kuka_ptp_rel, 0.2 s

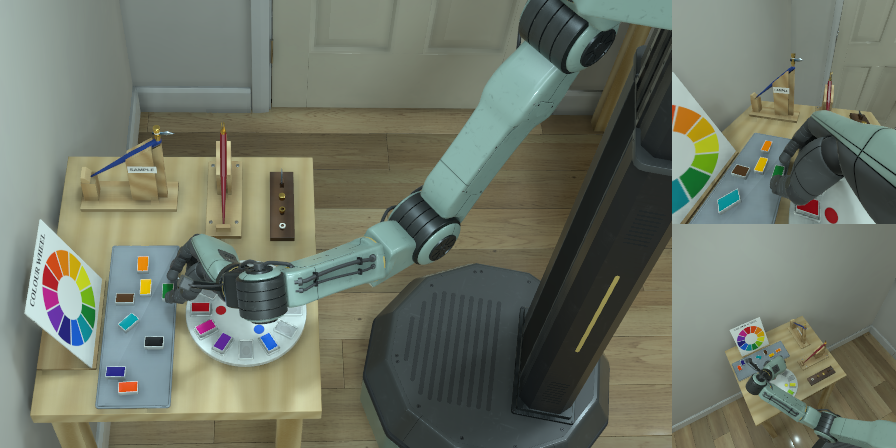R joints -48 28 85 -52 -104 121, 623 319 48, 58 12 -81, 20 -98 0, 11, tips 20 35 148, 21 78 150, 8 52 89, -13 49 80. Torso joints 550. Camera 279 1141 1460, 6 -58 -81, -98 -18 6

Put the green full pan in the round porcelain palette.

PTP_REL {A1 0.12, A2 -0.02, A3 -0.16, A4 0.06, A5 0.20, A6 0.07}
GRIP(12.1)
SET_thumb({thumb_x 0.1, thumb_y -2.0, thumb_z 0.0})
SET_index({index_x 0.4, index_y 2.4, index_z 0.0})
